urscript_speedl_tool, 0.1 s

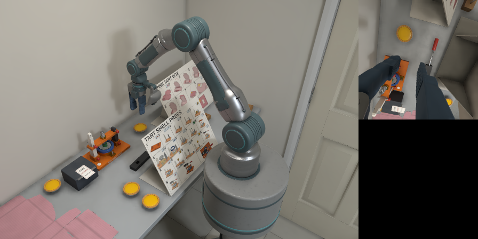R -193 907 1274, -1 100 0, 80 1 -61, 42. Base. Camera 1119, 0 60 80, 100 0 0

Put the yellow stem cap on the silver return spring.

speedl(in_tool([0.233, 0.129, -0.034, 0.00, 0.00, 0.00]), a=5)
rq_move(137)
set_base([0.000, 0.000, 0.00])
